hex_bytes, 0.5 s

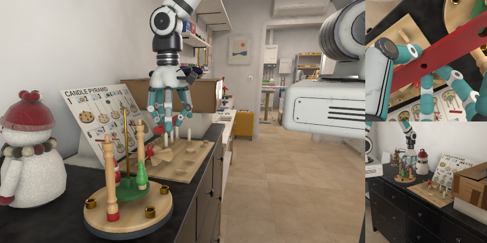R -35 137 611, 2 100 -1, -96 3 28, 26, tips 0 -22 146, 102 -33 137, 11 17 146, -11 17 146, -96 -31 142. Base. Camera 1291, 0 22 98, 100 0 0

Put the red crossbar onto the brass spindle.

C2A9514757CC7E9796EE5800800800800800800800800800800800800800800800800800800
